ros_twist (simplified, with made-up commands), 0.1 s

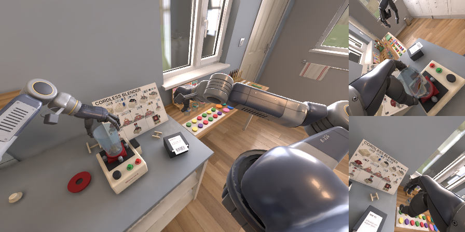R 483 -323 331, 33 -2 -94, 94 -10 33, 38, tips 15 20 124, 24 74 126, 6 74 125, -10 40 66, -22 39 60. L 579 1 262, 0 -1 -100, 10 99 -1, 85, tips 16 4 124, 23 -97 125, 6 -97 125, -10 -42 56, -22 -42 51. Base. Head -33 39. Camera 106 -48 653, 65 -42 -64, -54 -84 0

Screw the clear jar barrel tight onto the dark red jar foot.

right_twist: {linear: {x: 0.000, y: 0.000, z: 0.000}, angular: {x: 0.00, y: 0.00, z: 0.00}}
right_gripper: {position: 0.038}
right_thumb: {thumb_x: 0.000, thumb_y: 0.000, thumb_z: 0.000}
right_index: {index_x: 0.000, index_y: 0.000, index_z: 0.000}
right_middle: {middle_x: 0.000, middle_y: 0.000, middle_z: 0.000}
right_ring: {ring_x: 0.000, ring_y: 0.000, ring_z: 0.000}
right_little: {little_x: 0.000, little_y: 0.000, little_z: 0.000}
left_twist: {linear: {x: 0.001, y: -0.001, z: 0.005}, angular: {x: 0.00, y: 0.00, z: -0.54}}
left_gripper: {position: 0.071}
left_thumb: {thumb_x: 0.000, thumb_y: 0.000, thumb_z: 0.000}
left_index: {index_x: 0.000, index_y: 0.000, index_z: 0.000}
left_middle: {middle_x: 0.000, middle_y: 0.000, middle_z: 0.000}
left_ring: {ring_x: 0.000, ring_y: 0.000, ring_z: 0.000}
left_little: {little_x: 0.000, little_y: 0.000, little_z: 0.000}
cmd_vel: {linear: {x: 0.000, y: 0.000}, angular: {z: 0.00}}
head: {pan: 0.00, tilt: 0.00}
